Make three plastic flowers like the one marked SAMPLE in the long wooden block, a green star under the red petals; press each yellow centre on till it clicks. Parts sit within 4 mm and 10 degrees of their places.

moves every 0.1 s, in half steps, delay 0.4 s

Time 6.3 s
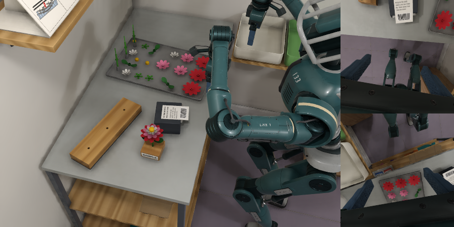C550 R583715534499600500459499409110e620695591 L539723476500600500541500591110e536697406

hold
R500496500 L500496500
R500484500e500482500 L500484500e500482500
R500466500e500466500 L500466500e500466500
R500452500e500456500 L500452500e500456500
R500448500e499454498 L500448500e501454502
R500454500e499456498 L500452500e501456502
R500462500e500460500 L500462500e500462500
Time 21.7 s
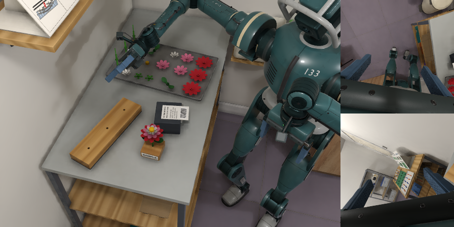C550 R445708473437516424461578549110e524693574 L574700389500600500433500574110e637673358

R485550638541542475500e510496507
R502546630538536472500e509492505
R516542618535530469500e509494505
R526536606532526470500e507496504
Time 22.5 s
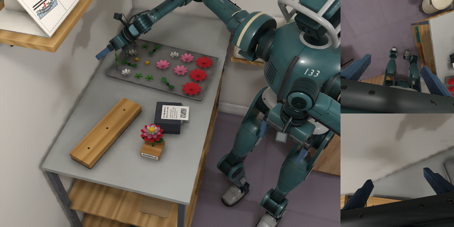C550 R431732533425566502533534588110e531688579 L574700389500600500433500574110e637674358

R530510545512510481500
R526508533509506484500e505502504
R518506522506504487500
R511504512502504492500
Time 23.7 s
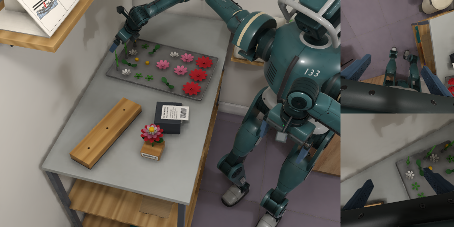C550 R443739556452583530554500584110e533686580 L574700389500600500433500574110e637673358

R474542553500468500460
R481548542500470500460
R484552531502474501460
R490550518502482501462
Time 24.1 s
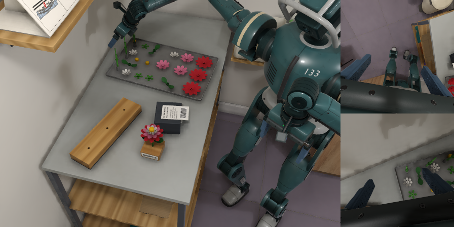C550 R438742567448583521539501592096e537684582 L574700389500600500433500574110e637673358

R495542509500488500500
R499528504
R500516500
R502508501500500500500
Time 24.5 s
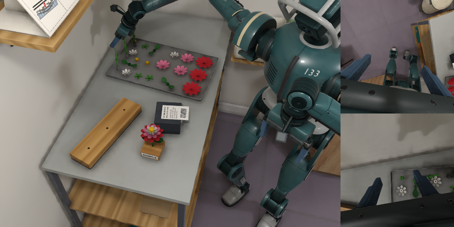C550 R434751574445583512522500598065e536685582 L574700389500600500433500574110e637673358

hold
R500500500
hold
R498504499500500500486
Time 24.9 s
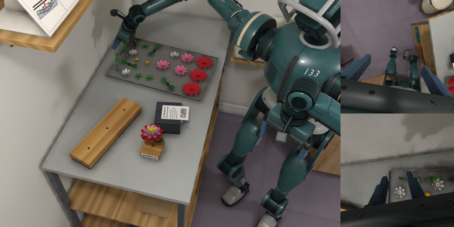C550 R434757575445583510519501598040e535686581 L574700389500600500433500574110e637673358

R498520501
R497542503
R496556505
R497560503
R498556501
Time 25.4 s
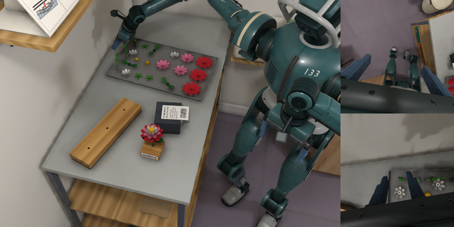C550 R434758575445583510518501598034e535687581 L574700389500600500433500574110e637673358

R499548502
R500530500
R500514500
hold
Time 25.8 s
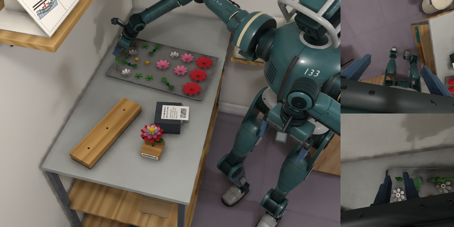C550 R433771575445583510518501598026e530690579 L574700389500600500433500574110e637673358

R502502501
R500502500500500500474
R500500500
hold
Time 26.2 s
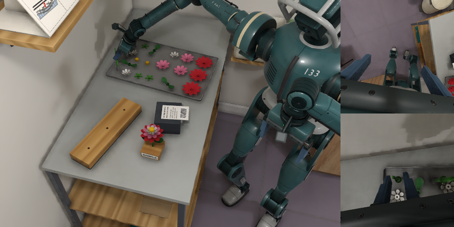C550 R433775576445583510518501598026e529692578 L574700389500600500433500574110e637673358

hold
hold
hold
hold
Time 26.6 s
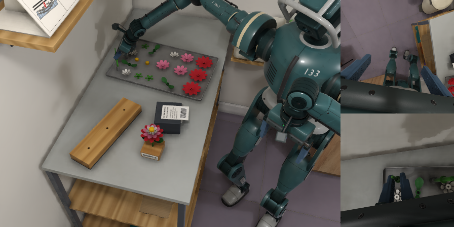C550 R433775575445583510518501598009e528692578 L574700389500600500433500574110e637673358

hold
R500492500
R500482500
R500474500
R499466498
R500456494
R499448483
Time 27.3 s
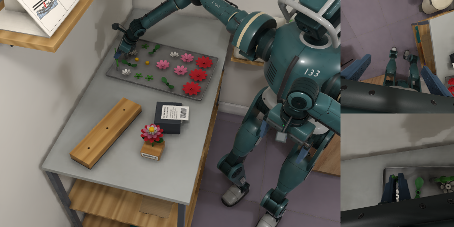C550 R433775575445583510518501598007e529691578 L574700389500600500433500574110e637673358

R495458446500498500500e507500504
R494474408500496500500e491510495
R492484389500494500500e479514487
R493490387500494500500e472520483
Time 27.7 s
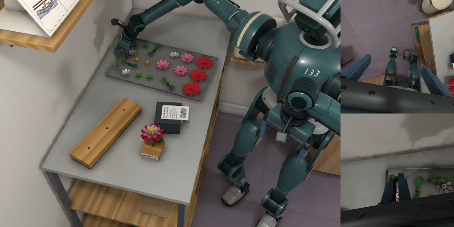C550 R433767575445583510519501598007e531689579 L574700389500600500433500574110e637673358

R493490387500494500500
R493494385500492500500
R493496387500490500500
R493496387500490500500
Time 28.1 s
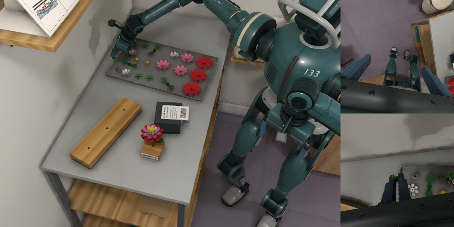C550 R432760559444583509516500599007e530690578 L574700389500600500433500574110e637674358

R494496388500490500500
R493498385498490499500
R493498387500492500500
R494498389500492500500
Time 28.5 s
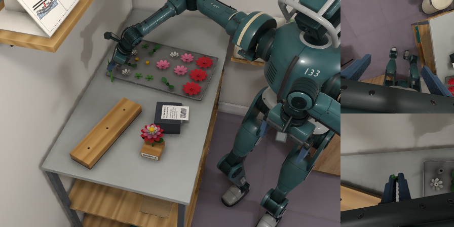C550 R431758531444583505509500600007e520697571 L574700389500600500433500574110e637673358

R493498387499490502500
R493500385499490502500e458524426
R493502385500492500500
R494500388500492500500
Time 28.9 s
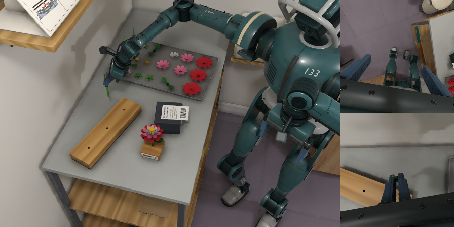C550 R430758510444583502504500600007e513703563 L574700389500600500433500574110e637673358

R494502388500492500500
R493504391499494502500
R495506400499494502500
R495508413
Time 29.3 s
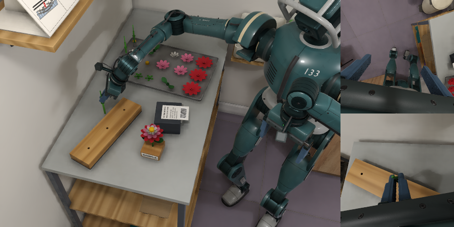C550 R428757486444583498497501600007e504709548 L574700389500600500433500574110e637673358

R495506434
R496508451
R499508470
R501508484
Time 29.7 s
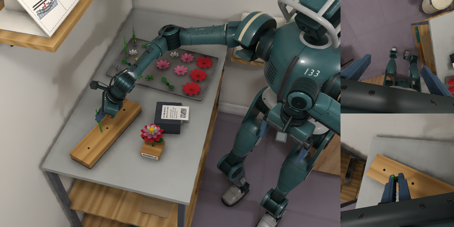C550 R427758463444583495492500600007e499713529 L574700389500600500433500574110e637673358

R500506494
hold
hold
hold
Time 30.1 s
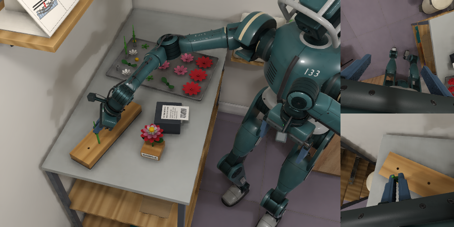C550 R427760451444582495492501600007e498715518 L574700389500600500433500574110e637673358

R487500500
R473500500
R463500499
R459502498
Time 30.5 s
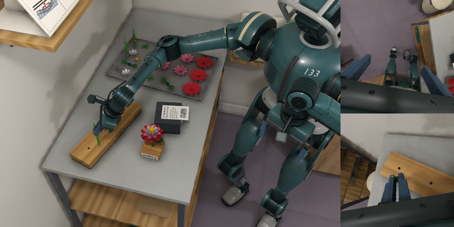C550 R427761450444582495492501600007e498715517 L574700389500600500433500574110e637673358

R463504499
R471506500
R482508499
R490510499
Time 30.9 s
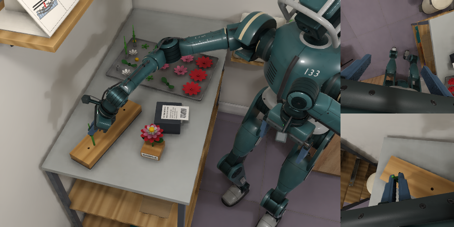C550 R421761450444583495492501600007e498715514 L574700389500600500433500574110e637673358

R496510499
R499512502
R502512501
R500514500
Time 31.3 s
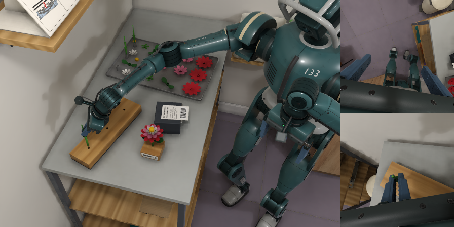C550 R415763450444583495492501600007e498714508 L574700389500600500433500574110e637673358

R500512500
R500510500
R499508502
hold
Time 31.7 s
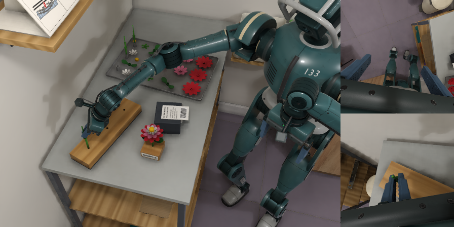C550 R415765450444582495492501600007e499715507 L574700389500600500433500574110e637673358

hold
hold
R500502500
R500506500
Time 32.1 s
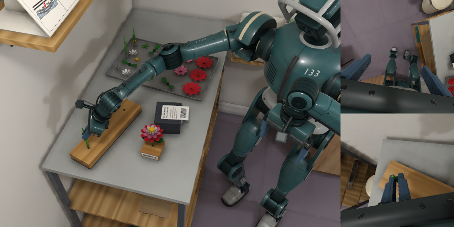C550 R415767450444583494491501600007e499716507 L574700389500600500433500574110e637673358

R500510500
R500512500
R500510500
R500510500
R500512500
R500512500
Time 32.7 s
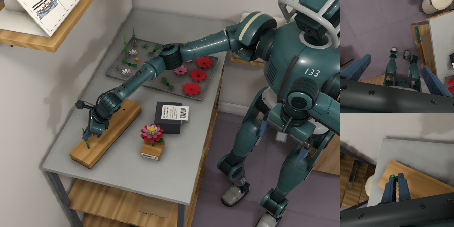C550 R415768450444583495492501600007e499717507 L574700389500600500433500574110e637673358

R500512500
R500512500
R500512500
R500510500
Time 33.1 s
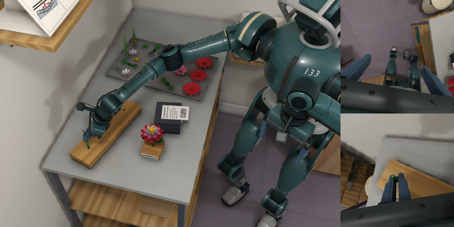C550 R415771450444582495492501600007e499718506 L574700389500600500433500574110e637673358

R500510500
R500510500
R500500500
hold
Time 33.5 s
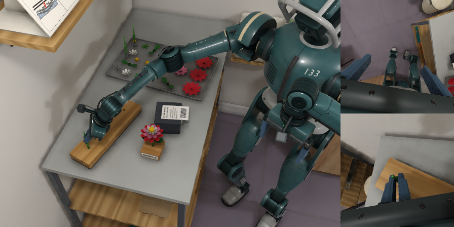C550 R415774450444582495492501600007e500719505 L574700389500600500433500574110e637673358

hold
hold
hold
hold
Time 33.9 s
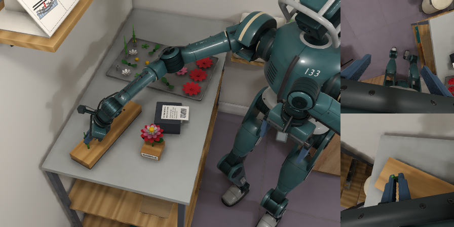C550 R415774450443582495492501600007e500719505 L574700389499600500433500574110e637673358

R500500500500500500519
hold
hold
hold
hold
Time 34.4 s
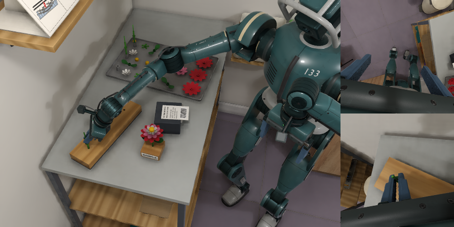C550 R415774450444582495492501600008e500719505 L574700389500600500433500574110e637673358

R500490500
R500472500
R514456502
R537448509501500498514
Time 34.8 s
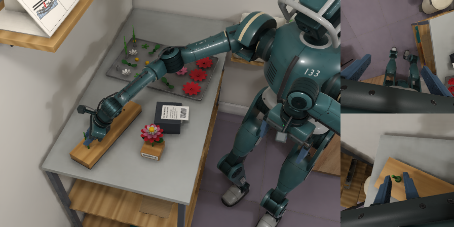C550 R415774450444582495492501600026e500719505 L574700389500600500433500574110e637673358

R545446530
R538444560
R527450583500502500500
R519462596500506500500
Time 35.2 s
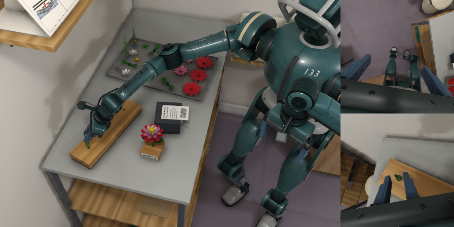C550 R417768450444582495492501600027e499717508 L574700388500600500433500574110e637673358

R513472602501510498500
R510478605501512498500
R509482607501512498500
R511486608500514500500
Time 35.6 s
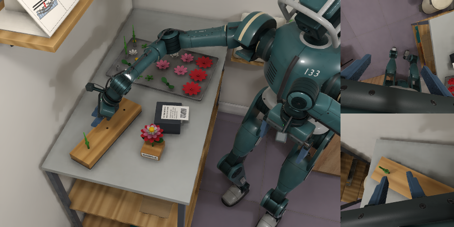C550 R425755467443582496493501600040e499713531 L574700389500600500433500574110e637673358

R512488606500516500500
R512490606501518498500
R512490606501518498500
R513492608500518500500
